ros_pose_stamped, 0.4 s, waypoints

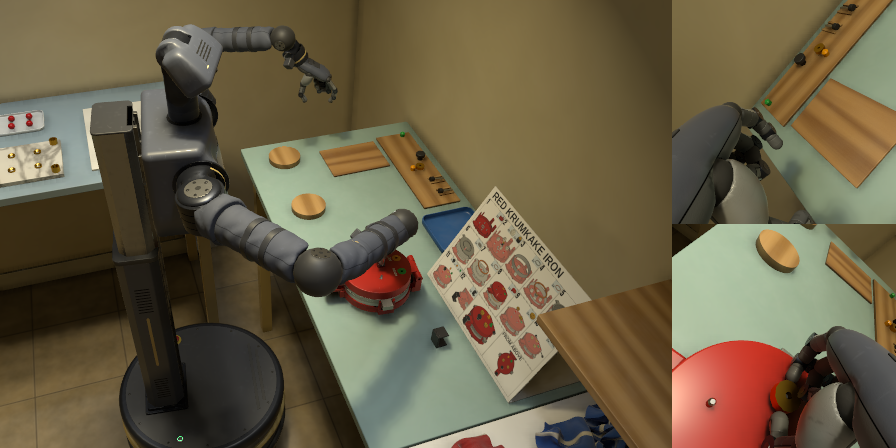R 480 -197 77, 0 0 -100, -8 100 0, 17, tips 17 24 106, 17 69 108, 6 44 74, -10 40 66, -22 39 60. L 451 402 184, 0 0 -100, -98 18 0, 42, tips 15 -7 118, 15 -86 120, 7 -43 74, -10 -40 66, -21 -39 59. Base. Camera 67 -1402 1295, 19 73 -66, 98 -22 4
right_pose: {position: {x: 0.4798, y: -0.1968, z: 0.0769}, orientation: {x: -0.042, y: 0.999, z: -0.002, w: 0.000}}
right_gripper: {position: 0.0173}
right_thumb: {thumb_x: 0.0169, thumb_y: 0.0241, thumb_z: 0.1065}
right_index: {index_x: 0.0173, index_y: 0.0688, index_z: 0.1078}
right_middle: {middle_x: 0.0064, middle_y: 0.0439, middle_z: 0.0742}
right_ring: {ring_x: -0.0098, ring_y: 0.0401, ring_z: 0.0661}
right_little: {little_x: -0.0215, little_y: 0.0392, little_z: 0.0597}
left_pose: {position: {x: 0.4509, y: 0.4024, z: 0.1838}, orientation: {x: -0.640, y: 0.769, z: -0.001, w: 0.002}}
left_gripper: {position: 0.0422}
left_thumb: {thumb_x: 0.0154, thumb_y: -0.0074, thumb_z: 0.1184}
left_index: {index_x: 0.0154, index_y: -0.0859, index_z: 0.1197}
left_middle: {middle_x: 0.0067, middle_y: -0.0435, middle_z: 0.0741}
left_ring: {ring_x: -0.0097, ring_y: -0.0402, ring_z: 0.0656}
left_little: {little_x: -0.0214, little_y: -0.0393, little_z: 0.0592}
base: {forward: 0.0000, left: 0.0000, turn_left: 0.000}

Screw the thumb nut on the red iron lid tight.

right_pose: {position: {x: 0.4788, y: -0.1948, z: 0.0767}, orientation: {x: -0.455, y: 0.891, z: 0.000, w: 0.001}}
right_gripper: {position: 0.0176}
right_thumb: {thumb_x: 0.0168, thumb_y: 0.0241, thumb_z: 0.1073}
right_index: {index_x: 0.0173, index_y: 0.0684, index_z: 0.1077}
right_middle: {middle_x: 0.0064, middle_y: 0.0439, middle_z: 0.0743}
right_ring: {ring_x: -0.0098, ring_y: 0.0402, ring_z: 0.0663}
right_little: {little_x: -0.0214, little_y: 0.0392, little_z: 0.0597}
left_pose: {position: {x: 0.4513, y: 0.4024, z: 0.1837}, orientation: {x: -0.640, y: 0.769, z: 0.000, w: 0.001}}
left_gripper: {position: 0.0423}
left_thumb: {thumb_x: 0.0154, thumb_y: -0.0074, thumb_z: 0.1183}
left_middle: {middle_x: 0.0067, middle_y: -0.0435, middle_z: 0.0742}
left_ring: {ring_x: -0.0097, ring_y: -0.0402, ring_z: 0.0654}
left_little: {little_x: -0.0212, little_y: -0.0393, little_z: 0.0589}
